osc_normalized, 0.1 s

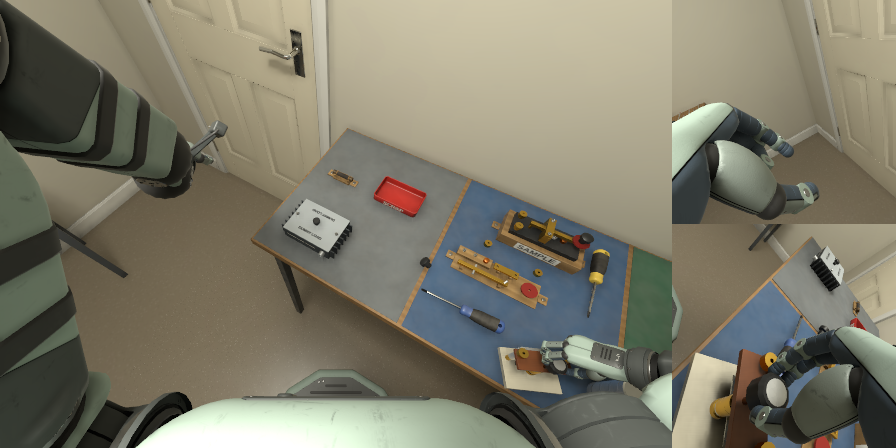R 195 -432 112, -1 0 -100, 59 81 0, 27, tips 13 19 104, 20 58 105, 5 59 105, -8 36 47. L 540 261 330, 53 -19 -83, -56 -81 -18, 18, tips 13 -18 105, 13 -61 106, 6 -37 62, -9 -34 55. Base. Head 0 58. Camera 122 -2 747, 53 0 -85, 0 -100 0

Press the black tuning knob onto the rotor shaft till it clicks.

[0.002, 0.002, -0.008, 0.000, 0.000, 0.000, 0.69, 0.000, 0.000, 0.000, 0.000, 0.000, 0.000, 0.000, 0.000, 0.000, 0.000, 0.000, 0.000, 0.000, 0.000, 0.000, 0.000, 0.000, 0.000, 0.55, 0.000, 0.000, 0.000, 0.000, 0.000, 0.000, 0.000, 0.000, 0.000, 0.000, 0.000, 0.000, 0.000, 0.000, 0.000, 0.000, 0.000]
